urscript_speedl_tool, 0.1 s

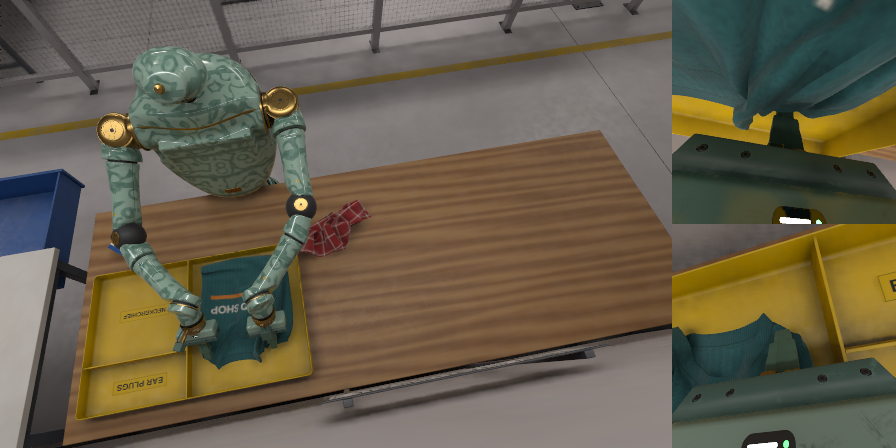R -431 1115 69, 12 80 -59, -98 2 -18, 0. L -228 1116 102, 8 86 -51, 98 1 18, 0. Base. Camera 1137, -2 91 42, 100 3 0

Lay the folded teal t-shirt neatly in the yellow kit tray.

speedl(in_tool([0.000, 0.000, 0.000, 0.00, 0.00, 0.00]), a=5) # right
rq_move(247) # right
speedl(in_tool([0.003, -0.038, -0.001, 0.00, 0.00, 0.00]), a=5) # left
rq_move(254) # left
set_base([0.000, 0.000, 0.00])
